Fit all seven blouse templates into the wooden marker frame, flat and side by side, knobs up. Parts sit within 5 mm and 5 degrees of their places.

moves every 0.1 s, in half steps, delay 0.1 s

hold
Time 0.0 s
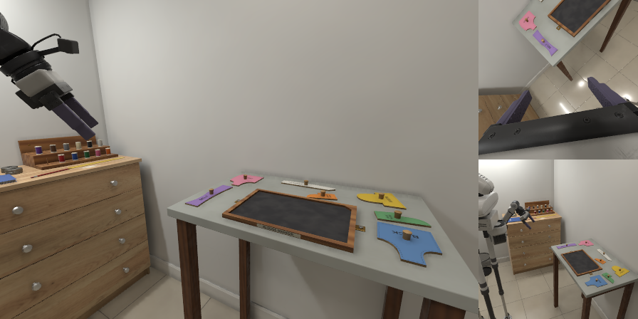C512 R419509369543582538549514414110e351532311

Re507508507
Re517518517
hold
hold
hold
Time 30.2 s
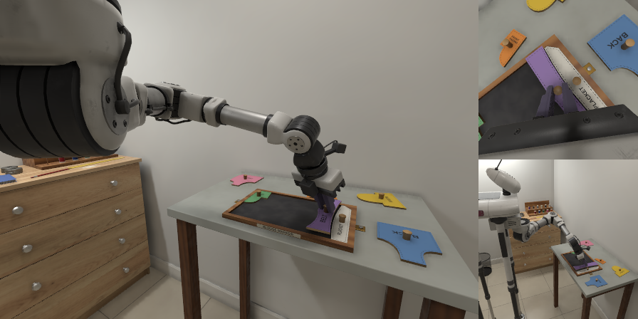C512 R557563381541587528557499418016e452491400

hold
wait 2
R502502501502500501500
R502506501
R500510500e502498501
R499510502
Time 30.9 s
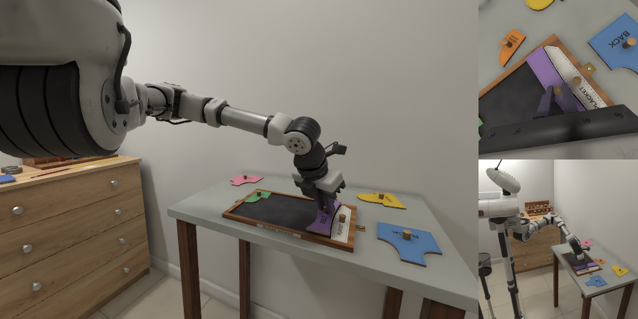C512 R557563381540587528557500418016e453491400

R500510500
R500510500
R501506498
R504502498
hold
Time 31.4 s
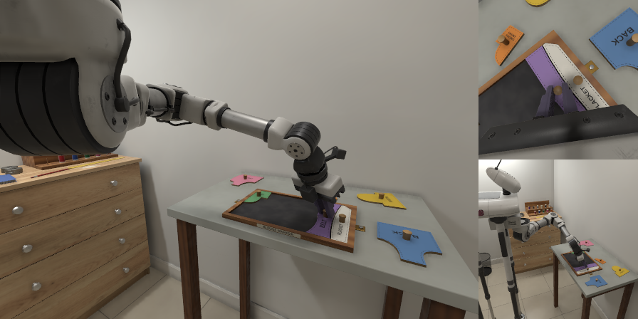C512 R557566381540587528557500418016e453492400

R501502498
hold
R500500500
hold
hold
R500500500500498500510
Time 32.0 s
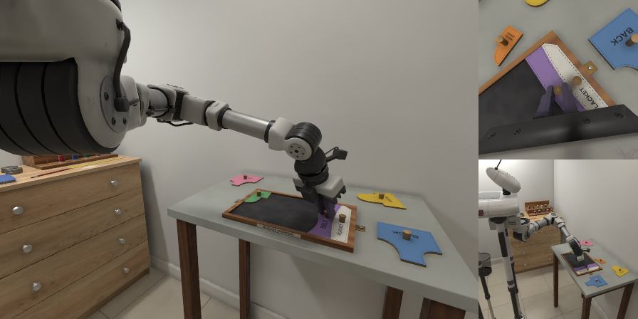C512 R557566381540587528557500418016e454492400

R500500500500498500509
hold
hold
hold
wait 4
R500474500
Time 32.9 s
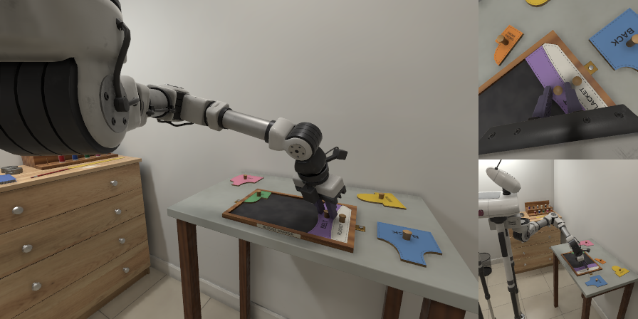C512 R557566381540587528558500419025e454493400

R500448503500502500500
R506448516500508500500
R513462534501512498515
R519474553501520498500
R523482568501526498500
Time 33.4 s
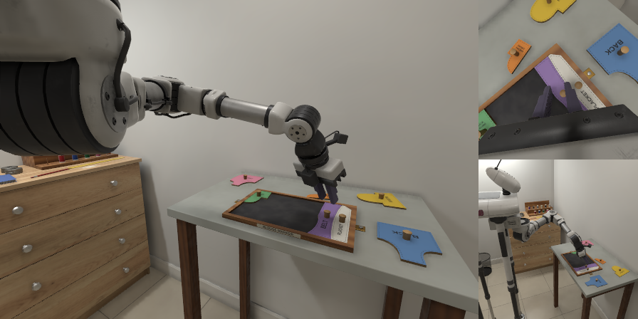C512 R559556384542587527554500416025e451487400

R526486580500530497500
R528492584500532497500
R527498586502532497500
R526504583502532497500
R523508574501528498500
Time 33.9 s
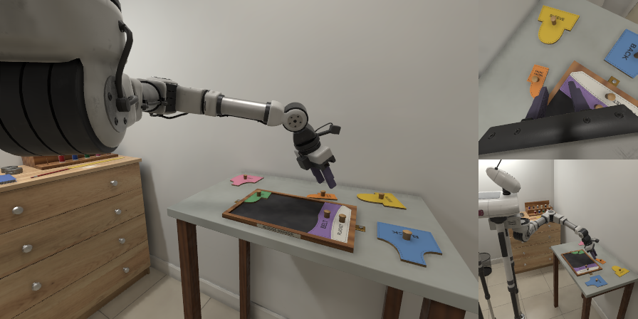C512 R566553405549586514528499404040e448488400

R520512561501524498500
R515516545501518498500
R508518530501512498500
R505516513
R502512504
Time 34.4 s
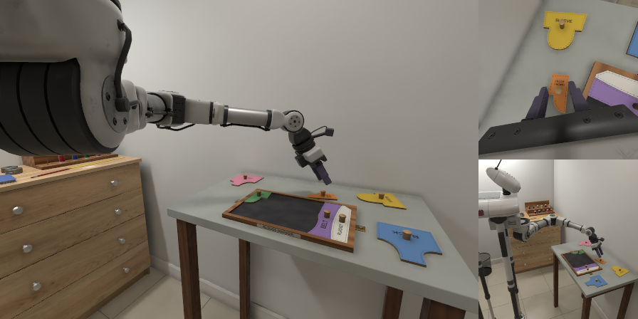C512 R571557420553585503508498400040e452497400

R500506500500500500500
hold
hold
hold
hold
R500514500
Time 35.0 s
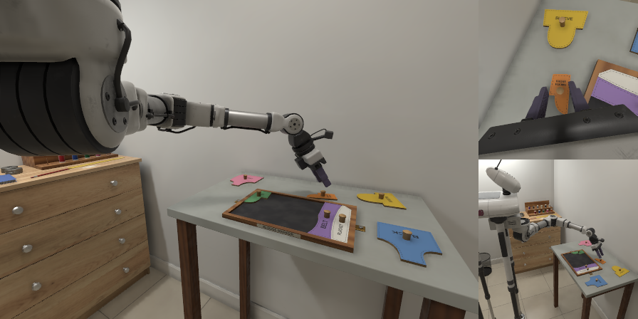C512 R571558421553585503507498400040e452498400

R500528500
R500536500
R499536502
R500528500
R500516500
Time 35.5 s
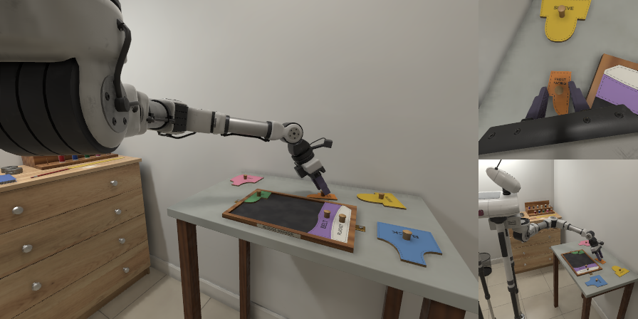C512 R571566421553585503507498400040e453502400

R500508500
hold
hold
R500500500500500500460
hold
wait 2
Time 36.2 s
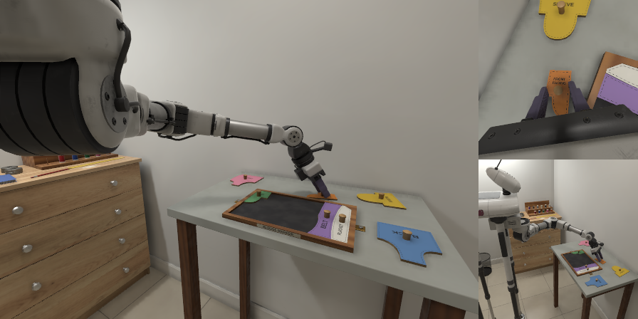C512 R571568421553585503507498400040e453503400

hold
hold
hold
hold
R500474500
R498450499
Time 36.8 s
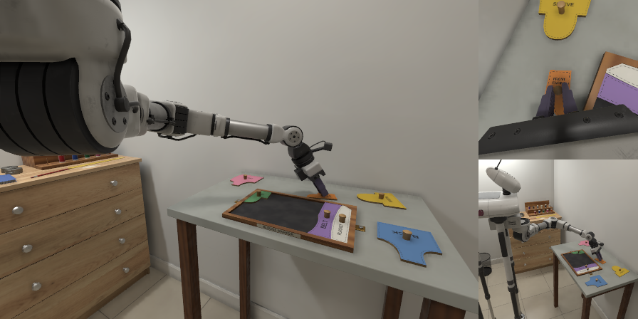C512 R571568421553585503507498400016e453503400

R496446495500494500500
R496458492498486499500
R492468487498480499500
R489474485500474500500
R487484481500468500500
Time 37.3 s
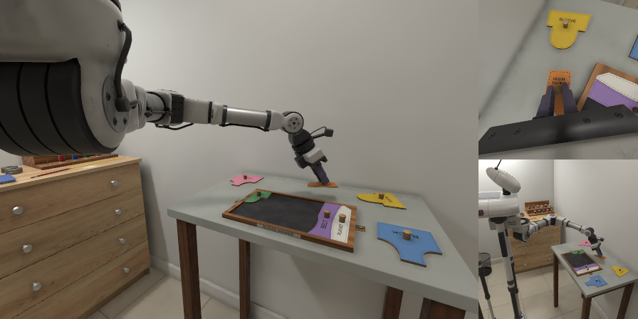C512 R570556419553585507517498401016e450495400

R487490481500466500500
R488496479500466500500
R485498479500466500500
R484500478500464500500
R484500478500464500500
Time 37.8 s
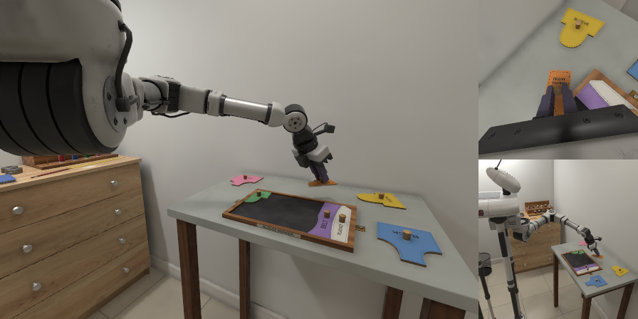C512 R566553414548585524547499412016e449487400

R486500478500464500500
R485500479499464502500
R484500478499466502500
R485500477500466500500
R484502478500464500500e527488497
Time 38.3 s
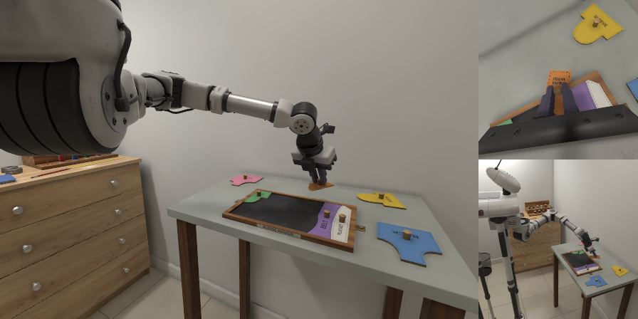C512 R561553408536585538573499432016e453484399

R482502477499464502500
R482502477500464503500
R483504476500466500500
R485510479500470500500
R487514483499474502500
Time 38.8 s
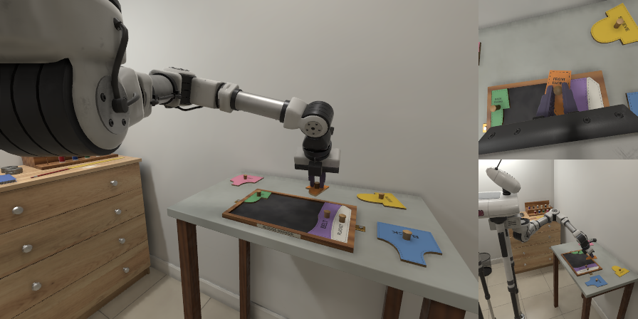C512 R556554402521585549592500460016e460482399

R491518489499482502500
R494522491500488500500
R496526495
R498528499
R500524500
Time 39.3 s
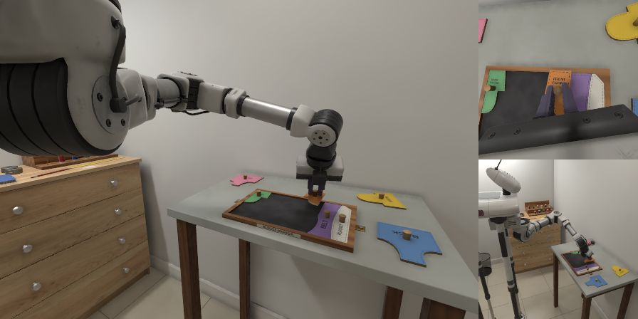C512 R554559399513585551597500475016e465486399

R500516500
hold
hold
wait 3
R502504501500498500500
R500510503
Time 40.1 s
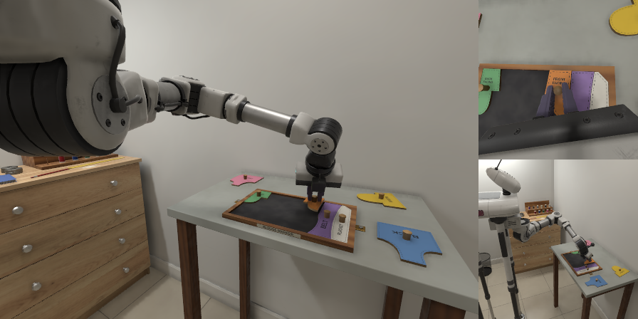C512 R554563399513585551597500475016e465488399

R499512502
R500510500
R500508500
R501508498
R503506500
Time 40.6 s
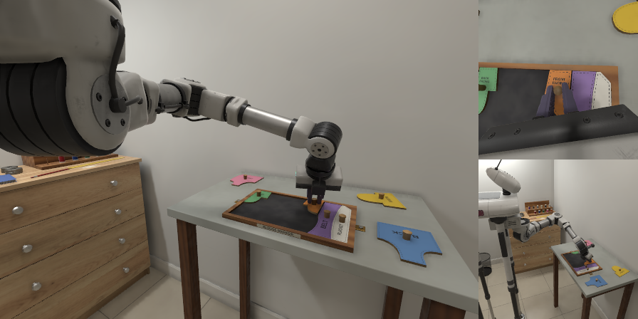C512 R554565399513585551597500476016e466489399

R506504502
hold
hold
R500502500
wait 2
R500502500500500500510
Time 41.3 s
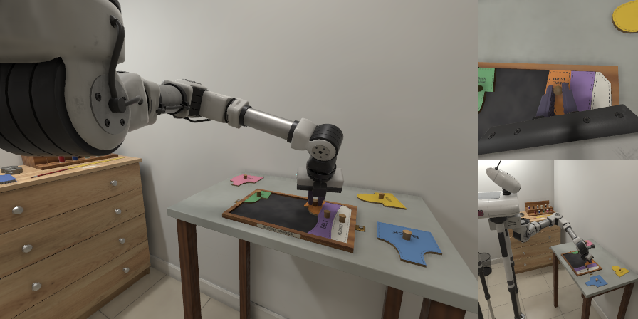C512 R555566399513585551597500476016e466490399

hold
hold
hold
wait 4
R500472500
R502448501
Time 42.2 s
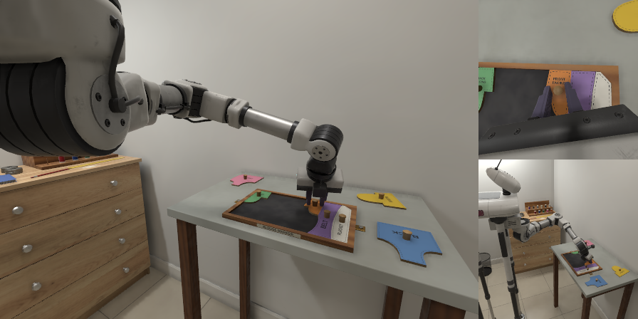C512 R555567399513585551597500476026e466490399

R515450503500506500500
R531464508502514501514
R548474512502522501500
R562480517500528500500
R568486519500534500500
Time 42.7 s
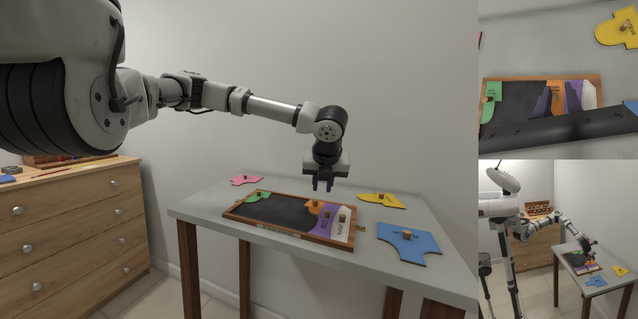C512 R561556401517585550594501466026e467485398

R573492518501536498500
R576496520500536497500
R578500519501536498500
R576500518501536498500
R576500518500536500500
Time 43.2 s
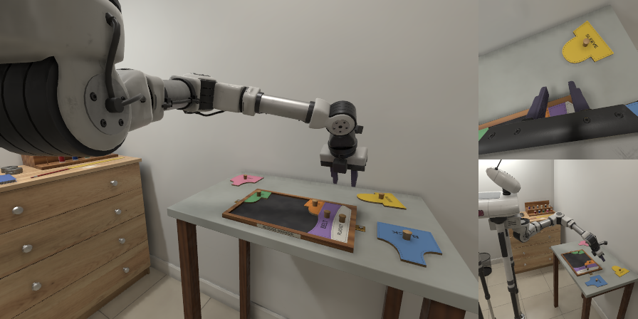C512 R581554406533585542578500438040e475487397

R575498519500536500500
R575500519500536497500
R575502519500536497500
R572506517501536498500
R564508514501532498500
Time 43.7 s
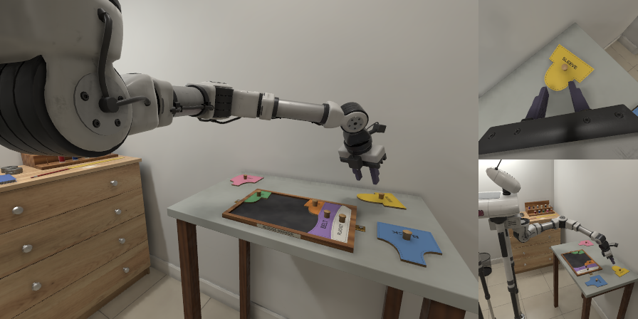C512 R602554411545585527553499415040e486492394

R553512511500526500500
R539518511500518500500
R525522506501512498500
R512518504501506498500
R504512501
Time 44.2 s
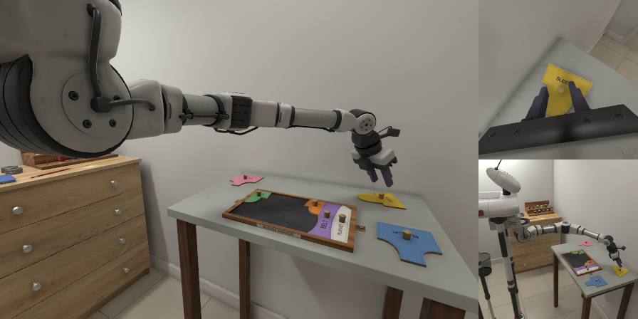C512 R615557414551584517533499406040e496499389

R500506500500500500500
hold
hold
hold
hold
R500512500
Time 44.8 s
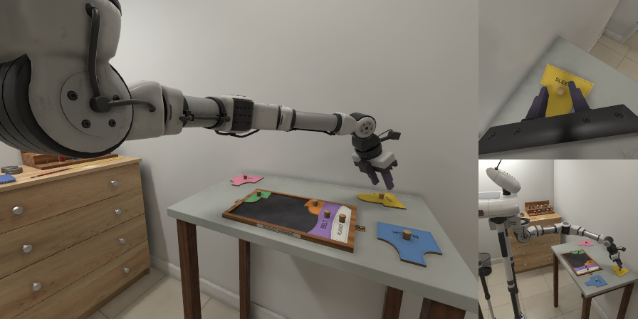C512 R616559414551584516532499405040e497500389

R498526499
R498534499
R500534500498502499500
R501526498
R500516500500500500500
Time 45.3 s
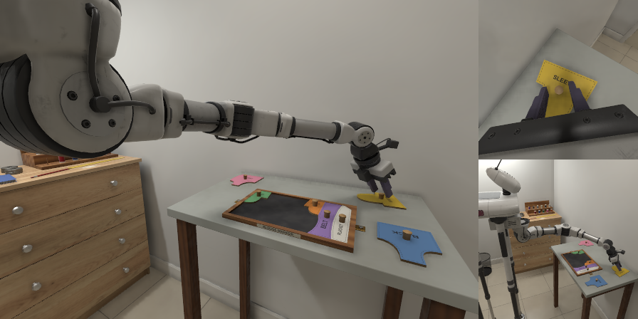C512 R615566414552584515531498405040e497504389

R500508500
hold
hold
R500500500500500500460
hold
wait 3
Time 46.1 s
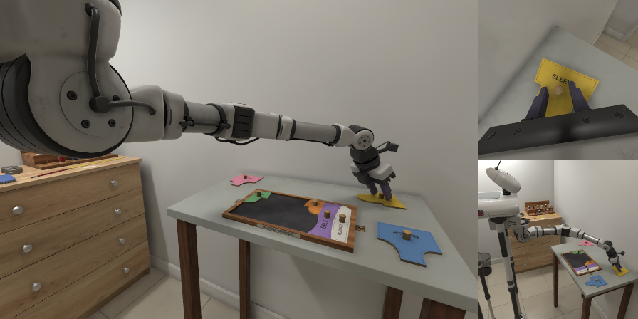C512 R615568414551584516532498405040e497505388

hold
hold
hold
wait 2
R500474500
R497450500
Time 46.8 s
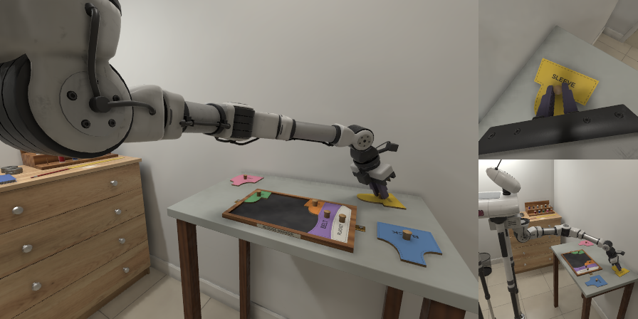C512 R615568414551584516532498405016e497505388

R486446499500494500500
R474456499500486500500
R458468497500478500500
R445474498500472500500
R438482497500470500500
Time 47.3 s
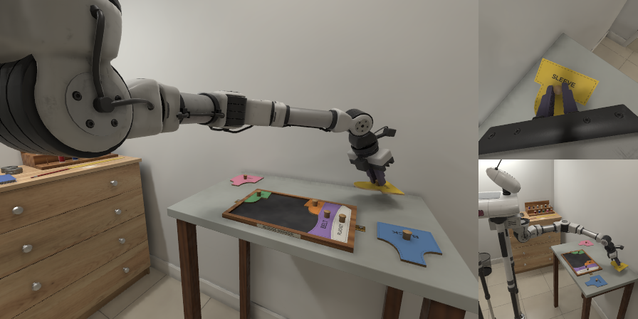C512 R610556414550584521541499409016e491497392

R432492495499468502500
R429498496499466502500
R431500497500464500500
R429500496500464500500
R429500496500464500500
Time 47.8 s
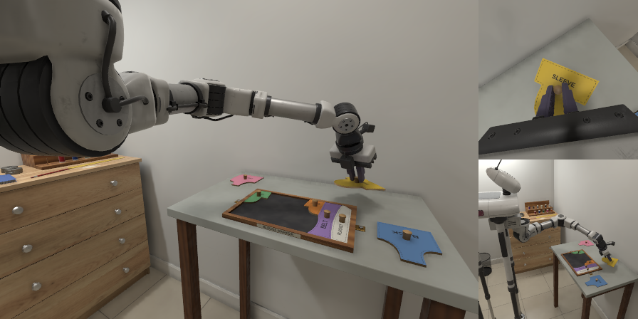C512 R591554413541584536567499426016e478489396

R429502496499466502500e469480505
R429502496499466502500e470478503
R429500496499464502500
R429500493499464502500
R427500495500464500500
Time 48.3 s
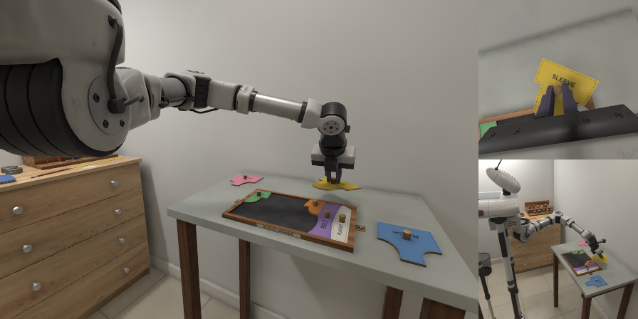C512 R572553412526584547588499452016e469484398

R429502493500464500500
R429502493499466502500
R427502495499466502500
R427502495499464502500
R429504493499464502500
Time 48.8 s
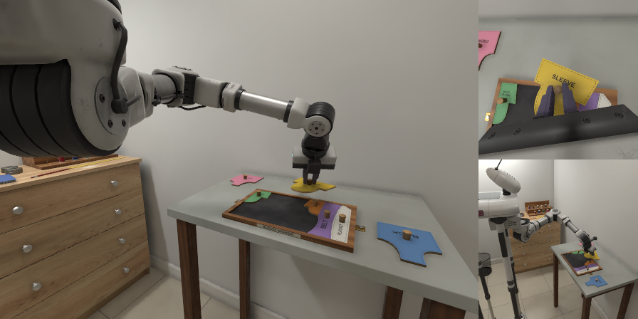C512 R552554410510584553599499483016e461482399

R439510493499470502500
R447514494500476503500
R462518495499482502500
R475522497500486500500
R488526499
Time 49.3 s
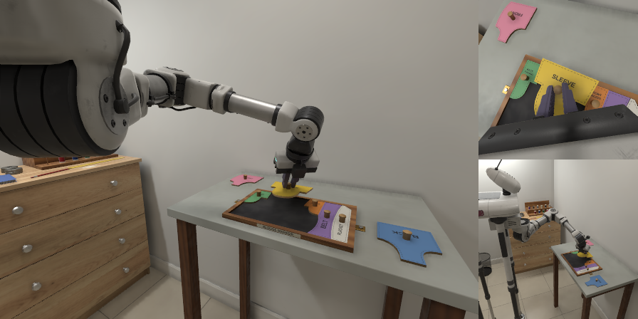C512 R536556408495584554600500509016e455483399

R497528500
R500522500
R500514500
R500508500
hold
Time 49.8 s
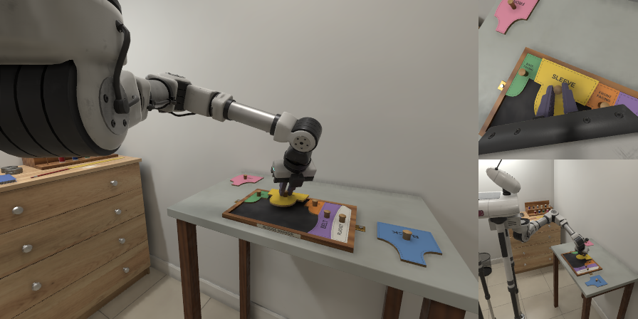C512 R534562408493584554599500512016e455486400

hold
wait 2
R500504500
R501506498
R501508498
R498510499
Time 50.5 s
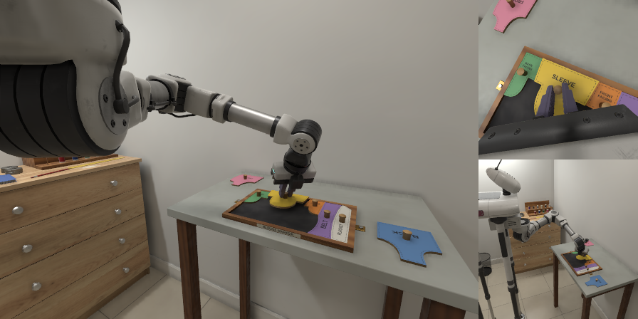C512 R534563408493584554599500512016e456487400

R500510500
R500508500
R502504501
R502502504
R500502503
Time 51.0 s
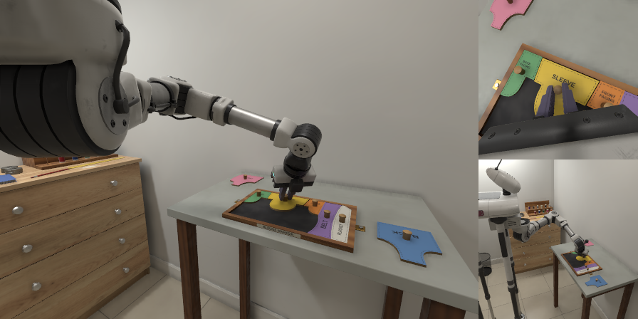C512 R535566408493584554599500512016e456488400

R500502500
R500502500
hold
hold
R500502500500500500510
R500502500500500500509
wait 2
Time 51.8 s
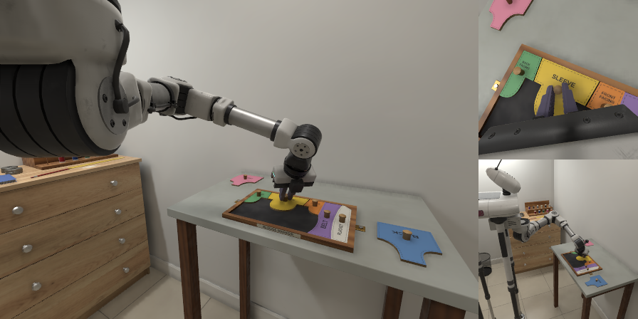C512 R535566408493584554599500512016e456488400

hold
hold
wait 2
R500472500
R499448502500498500500
R492448519500492500500
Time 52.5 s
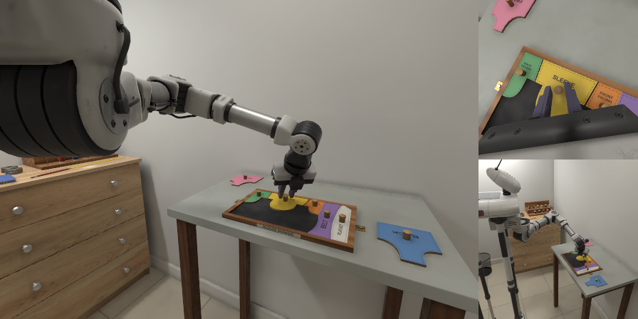C512 R535562408493584554599500512025e456487400

R482464539499486502515
R472474559497478500500
R465482573498472499500
R459486584500466500500
R457492590500464500500
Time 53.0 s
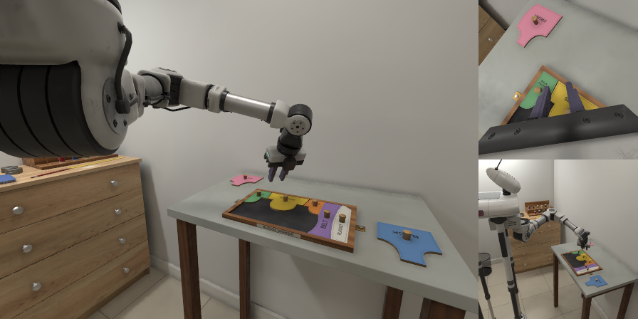C512 R528554423483585551595501531037e451483399

R457498594498464499500
R455500593498464499500
R456498592500464500500
R457500590500464500500
R456502592500464500500
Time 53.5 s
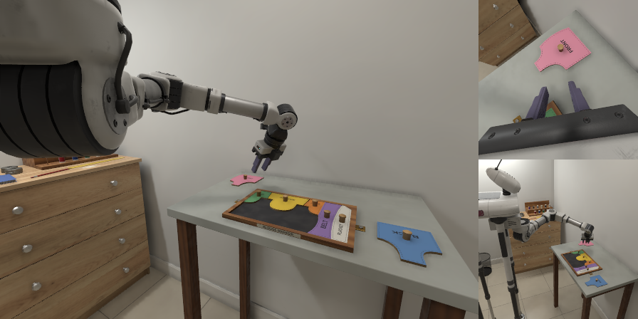C512 R516553448467585540578501562040e450485400

R457504590501464498500
R464508578501468498500
R469512564500474500500
R479516546500482500500
R487518532503490500500
